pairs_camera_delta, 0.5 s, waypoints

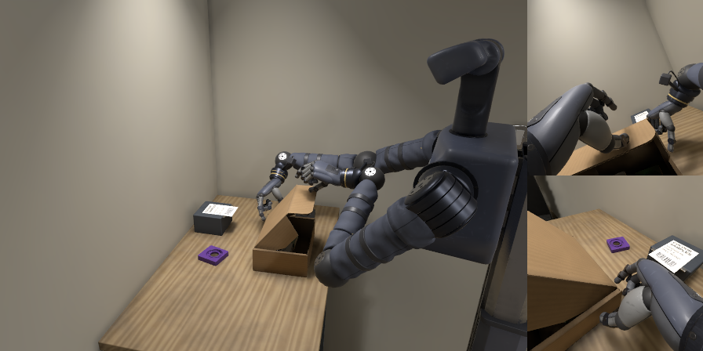R 33 143 1446, 23 96 -17, -92 16 -35, 39, tips 15 9 125, 15 84 126, 6 43 74, -10 40 66, -22 40 59. L 135 21 1296, -59 47 66, 70 70 13, 31, tips 15 -15 125, 15 -78 126, 6 -43 74, -10 -40 66, -21 -39 59. Base. Camera 1618, 0 -92 -39

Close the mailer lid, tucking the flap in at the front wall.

R: position x=+4 y=+14 z=+2 rotation rx=+0.0 ry=+0.0 rz=+0.0 grip=-1 thumb thumb_x=+0 thumb_y=+0 thumb_z=+0 index index_x=+0 index_y=+0 index_z=+0 middle middle_x=-1 middle_y=+0 middle_z=+0 ring ring_x=+0 ring_y=+1 ring_z=-1 little little_x=+1 little_y=+0 little_z=+0 | L: position x=+0 y=+65 z=+27 rotation rx=+0.2 ry=+0.1 rz=+0.0 grip=+1 thumb thumb_x=+0 thumb_y=+0 thumb_z=+0 middle middle_x=+0 middle_y=+0 middle_z=+0 ring ring_x=+0 ring_y=+0 ring_z=+0 little little_x=+0 little_y=+0 little_z=-1 | base forward=+0 left=+0 turn_left=+0.1
